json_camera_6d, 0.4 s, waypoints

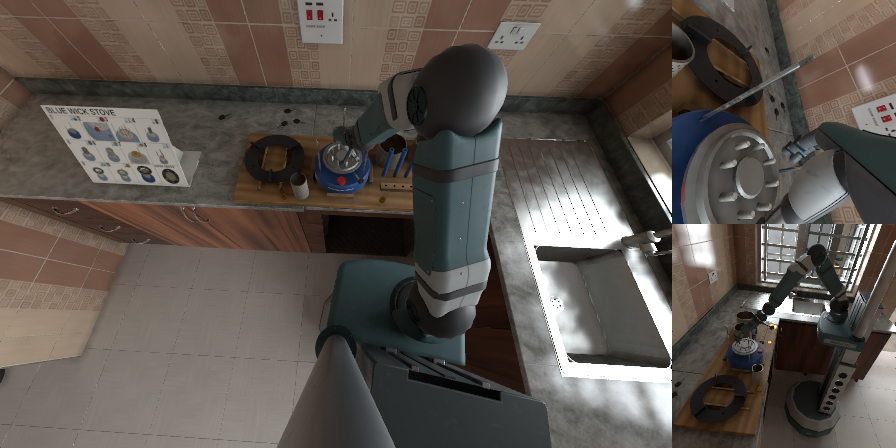R 40 -280 827, 23 13 96, -62 -74 25, 96, tips 16 -12 123, 23 104 125, 6 102 126. Base. Head 12 67. Camera 831, 0 -39 -92
{"arm": {"position": [0.040, -0.280, 0.827], "rotation": [-0.750, 0.655, 0.088, -0.620, -0.744, 0.251], "gripper": 0.096, "thumb": [0.016, -0.012, 0.123], "index": [0.023, 0.104, 0.125], "middle": [0.006, 0.102, 0.126]}, "base": [0.000, 0.000, 0.000], "head": [0.205, 1.172]}

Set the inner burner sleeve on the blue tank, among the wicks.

{"arm": {"position": [0.035, -0.285, 0.816], "rotation": [-0.753, 0.653, 0.076, -0.619, -0.743, 0.253], "gripper": 0.076, "thumb": [0.015, 0.002, 0.125], "index": [0.024, 0.091, 0.126], "middle": [0.006, 0.093, 0.125]}, "base": [0.000, 0.000, 0.000], "head": [0.205, 1.172]}
